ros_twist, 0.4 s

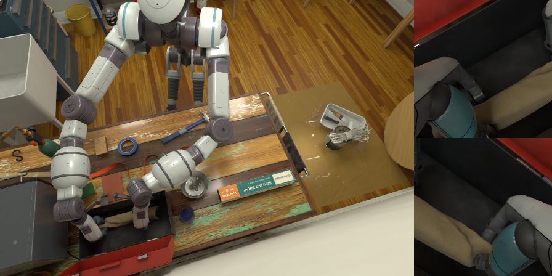R 976 -254 33, -28 -10 -95, 88 36 -30, 0, tips 22 48 151, 29 70 154, 6 67 153. L 911 -77 37, -22 -23 -95, -92 -26 28, 33, tips 21 -31 153, 30 -84 155, 6 -84 154. Base. Camera 1029 258 1192, -44 -4 -90, -10 100 0

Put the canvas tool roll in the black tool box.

right_twist: {linear: {x: 0.000, y: 0.000, z: 0.000}, angular: {x: 0.00, y: 0.00, z: 0.00}}
right_gripper: {position: 0.037}
right_thumb: {thumb_x: -0.007, thumb_y: -0.101, thumb_z: 0.023}
right_index: {index_x: 0.002, index_y: 0.088, index_z: 0.017}
right_middle: {middle_x: -0.001, middle_y: 0.058, middle_z: 0.008}
left_twist: {linear: {x: 0.000, y: 0.000, z: 0.000}, angular: {x: 0.00, y: 0.00, z: 0.00}}
left_gripper: {position: 0.054}
left_thumb: {thumb_x: -0.002, thumb_y: 0.051, thumb_z: 0.003}
left_index: {index_x: -0.001, index_y: -0.047, index_z: 0.004}
left_middle: {middle_x: 0.000, middle_y: -0.034, middle_z: 0.002}
cmd_vel: {linear: {x: 0.000, y: 0.000}, angular: {z: 0.000}}
